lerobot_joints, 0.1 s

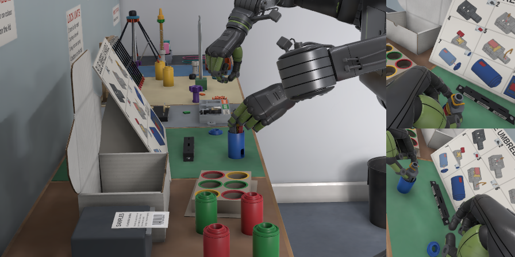R joints 105 52 -99 120 -97 54 -152, 439 -108 139, 0 0 -100, 70 71 0, 0, tips 17 37 106, 19 57 108, 7 44 74, -10 40 66, -21 40 59. L joints 84 32 -107 140 18 -104 172, 424 70 86, 56 -49 -67, -66 -75 0, 13, tips 15 -27 124, 16 -65 125, 6 -45 62, -10 -43 56, -22 -42 51. Torso joints 274. Base. Camera 504 1505 486, 2 -96 -28, -100 -1 -2
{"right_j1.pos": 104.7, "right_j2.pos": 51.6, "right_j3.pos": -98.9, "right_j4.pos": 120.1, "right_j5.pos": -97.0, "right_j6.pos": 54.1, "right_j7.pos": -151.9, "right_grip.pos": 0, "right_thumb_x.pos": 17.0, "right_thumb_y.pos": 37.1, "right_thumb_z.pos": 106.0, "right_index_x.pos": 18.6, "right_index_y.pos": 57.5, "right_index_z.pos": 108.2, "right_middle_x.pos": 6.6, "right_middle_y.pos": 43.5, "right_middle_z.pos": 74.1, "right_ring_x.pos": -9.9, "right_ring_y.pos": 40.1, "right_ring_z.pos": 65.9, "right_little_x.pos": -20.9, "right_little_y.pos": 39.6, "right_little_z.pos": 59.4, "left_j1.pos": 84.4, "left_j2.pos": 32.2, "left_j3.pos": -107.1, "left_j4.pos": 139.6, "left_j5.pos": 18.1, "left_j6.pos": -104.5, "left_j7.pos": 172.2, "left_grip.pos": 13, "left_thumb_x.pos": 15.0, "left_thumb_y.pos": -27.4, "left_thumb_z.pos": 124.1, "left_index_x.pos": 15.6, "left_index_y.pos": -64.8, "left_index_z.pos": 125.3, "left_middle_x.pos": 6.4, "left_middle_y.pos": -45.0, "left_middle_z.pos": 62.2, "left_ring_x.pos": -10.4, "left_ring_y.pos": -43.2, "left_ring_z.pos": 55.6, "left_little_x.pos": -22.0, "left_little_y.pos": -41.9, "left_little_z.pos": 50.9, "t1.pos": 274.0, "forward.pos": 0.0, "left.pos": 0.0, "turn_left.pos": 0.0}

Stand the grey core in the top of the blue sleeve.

{"right_j1.pos": 104.7, "right_j2.pos": 51.6, "right_j3.pos": -98.9, "right_j4.pos": 120.0, "right_j5.pos": -97.0, "right_j6.pos": 54.1, "right_j7.pos": -152.0, "right_grip.pos": 0, "right_thumb_x.pos": 17.1, "right_thumb_y.pos": 37.2, "right_thumb_z.pos": 106.0, "right_index_x.pos": 18.6, "right_index_y.pos": 57.5, "right_index_z.pos": 108.2, "right_middle_x.pos": 6.6, "right_middle_y.pos": 43.4, "right_middle_z.pos": 74.1, "right_ring_x.pos": -9.9, "right_ring_y.pos": 40.2, "right_ring_z.pos": 65.6, "right_little_x.pos": -20.7, "right_little_y.pos": 39.6, "right_little_z.pos": 59.4, "left_j1.pos": 82.7, "left_j2.pos": 32.3, "left_j3.pos": -106.6, "left_j4.pos": 139.2, "left_j5.pos": 16.7, "left_j6.pos": -104.5, "left_j7.pos": 171.3, "left_grip.pos": 0, "left_thumb_x.pos": 17.0, "left_thumb_y.pos": -44.1, "left_thumb_z.pos": 119.1, "left_index_x.pos": 18.2, "left_index_y.pos": -48.6, "left_index_z.pos": 120.2, "left_middle_x.pos": 6.4, "left_middle_y.pos": -45.0, "left_middle_z.pos": 62.2, "left_ring_x.pos": -10.6, "left_ring_y.pos": -43.5, "left_ring_z.pos": 55.4, "left_little_x.pos": -21.6, "left_little_y.pos": -41.8, "left_little_z.pos": 50.9, "t1.pos": 273.8, "forward.pos": -0.1, "left.pos": -0.1, "turn_left.pos": 0.0}
